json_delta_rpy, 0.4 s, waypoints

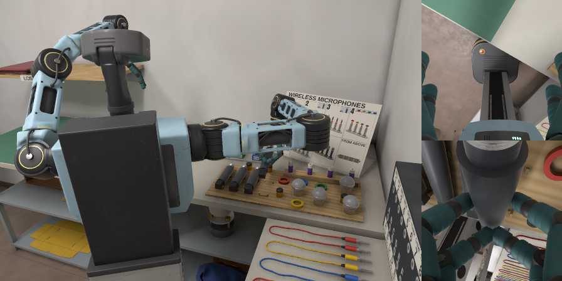R 291 -462 887, -21 35 -91, -40 -88 -24, 28, tips 19 -22 131, 19 22 131, -19 6 126, -19 -5 126. L 482 38 1179, 0 0 -100, 0 -100 0, 112, tips 19 66 131, 19 -66 131, -19 -66 131, -19 66 131. Base. Camera -713 -133 1441, 91 -11 -40, -14 -99 -6

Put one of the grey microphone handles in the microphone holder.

{"right": {"position": {"x": 46.8, "y": -6.1, "z": 18.0}, "rotation": {"roll": -10.9, "pitch": -15.8, "yaw": 2.4}, "grip": 0.12, "thumb": {"thumb_x": 0.0, "thumb_y": 23.3, "thumb_z": -9.5}, "index": {"index_x": 0.0, "index_y": -37.0, "index_z": -19.0}, "middle": {"middle_x": 0.0, "middle_y": -17.3, "middle_z": -10.4}, "ring": {"ring_x": 0.0, "ring_y": 17.3, "ring_z": -11.4}}, "left": {"position": {"x": -0.1, "y": 0.1, "z": 0.0}, "rotation": {"roll": -0.1, "pitch": -0.1, "yaw": 0.0}}}
